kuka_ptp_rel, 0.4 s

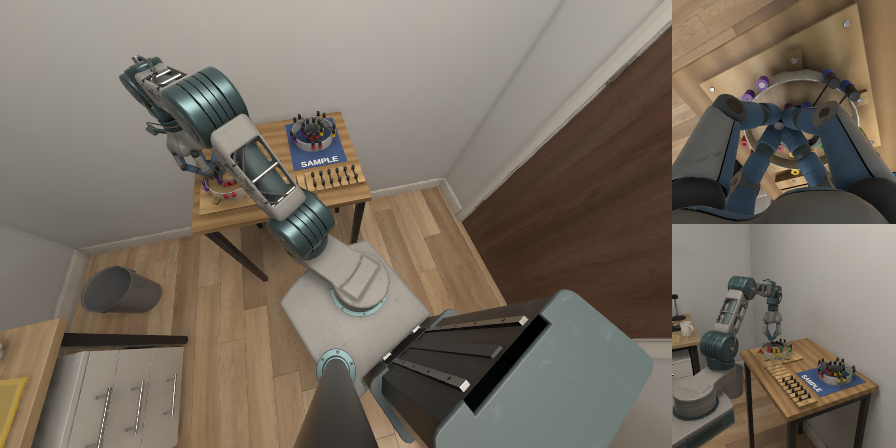R joints -19 5 33 78 -4 73 110, 639 167 83, -7 0 -100, -5 -100 0, 7, tips 0 -17 157, 10 0 157, 0 9 152, -13 0 157. Torso joints 511. Base. Camera -9 126 651, 37 -27 -89, -59 -81 0

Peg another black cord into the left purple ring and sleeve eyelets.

PTP_REL {A1 -0.56, A2 -0.20, A3 0.82, A4 -1.31, A5 -0.23, A6 0.49, A7 0.99}
GRIP(0.0)
SET_thumb({thumb_x 0.0, thumb_y -1.1, thumb_z 0.1})
SET_index({index_x 0.3, index_y 0.0, index_z 1.1})
